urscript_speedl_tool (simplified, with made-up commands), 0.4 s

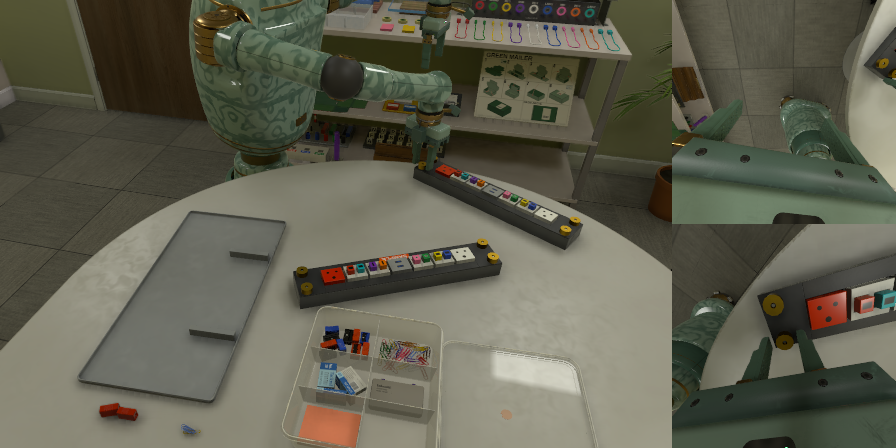R 242 711 1214, -1 100 0, 69 0 -72, 36. L 288 530 1506, 0 100 0, -46 0 -89, 110. Base. Camera 763, 1 61 80, 100 -1 0

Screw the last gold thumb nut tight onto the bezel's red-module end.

right: speedl(in_tool([0.001, -0.001, 0.001, 0.01, 0.00, -1.51]), a=5)
right: rq_move(173)
left: speedl(in_tool([0.000, 0.000, 0.000, 0.00, 0.00, 0.00]), a=5)
left: rq_move(0)
set_base([0.000, 0.000, 0.000])
